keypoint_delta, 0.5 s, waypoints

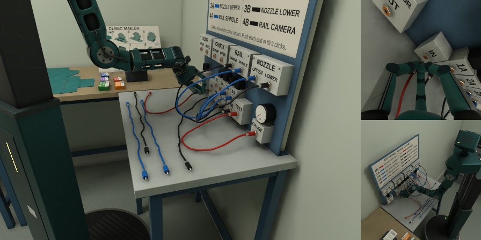R 109 370 1036, 70 65 28, 53 -22 -82, 0, tips 0 -11 150, 0 0 146, -10 6 151. Base. Camera 444, 1 46 89, 100 -2 0

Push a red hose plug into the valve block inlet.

R512494511495509497505504472t500520488i484491486m527485478 B500500500
